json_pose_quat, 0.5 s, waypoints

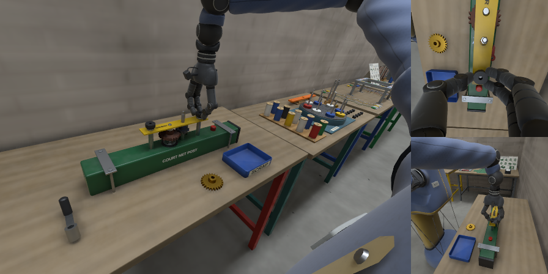R 678 -249 179, 0 0 -100, 100 3 0, 20, tips 0 -22 175, 15 21 177, -15 19 177. Camera 152 163 472, 65 -56 -51, -60 -79 11
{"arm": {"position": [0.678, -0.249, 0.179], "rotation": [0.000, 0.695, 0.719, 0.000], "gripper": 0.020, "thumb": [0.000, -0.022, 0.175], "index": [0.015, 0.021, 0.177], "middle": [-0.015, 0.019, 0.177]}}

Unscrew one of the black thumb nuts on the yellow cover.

{"arm": {"position": [0.681, -0.251, 0.180], "rotation": [0.002, 0.305, 0.952, -0.003], "gripper": 0.005, "thumb": [0.000, -0.005, 0.169], "index": [0.015, 0.009, 0.173], "middle": [-0.015, 0.009, 0.173]}}
